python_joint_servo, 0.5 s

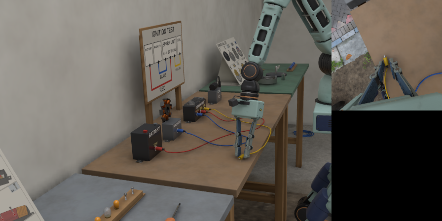R joints -30 25 9 133 42 11 -80, 320 300 884, 7 30 -95, 98 -21 0, 20. Torso joints 372. Base. Camera 7 1596 1414, 40 -87 -27, -91 -40 -7
arm.servo_j([-0.524, 0.435, 0.161, 2.319, 0.734, 0.199, -1.403])
arm.gripper.move(0.020)
torso.move(0.372)
base.move(0.000, 0.000, 0.000)

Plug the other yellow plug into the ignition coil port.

arm.servo_j([-0.510, 0.445, 0.173, 2.315, 0.740, 0.200, -1.412])
arm.gripper.move(0.000)
